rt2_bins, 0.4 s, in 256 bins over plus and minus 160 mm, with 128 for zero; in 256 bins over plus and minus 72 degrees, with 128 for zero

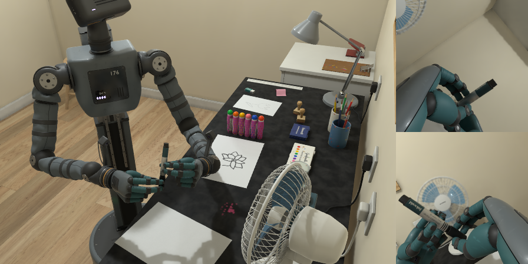R 506 56 215, 27 94 -21, 90 -17 40, 11, tips 15 31 124, 24 57 126, 6 58 125, -10 43 56, -22 42 51. L 490 86 256, -3 -95 31, -93 -9 -35, 11, tips 15 -34 124, 23 -60 125, 6 -59 125, -10 -40 63, -21 -38 56. Camera 1246 -88 880, -78 28 -55, 35 94 -2

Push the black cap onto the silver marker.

0 127 129 131 128 128 128 255 128 131 126 127 126 126 128 126 126 128 128 128 128 128 128 129 127 125 128 128 128 255 130 110 118 127 138 124 127 137 123 128 128 124 128 128 125
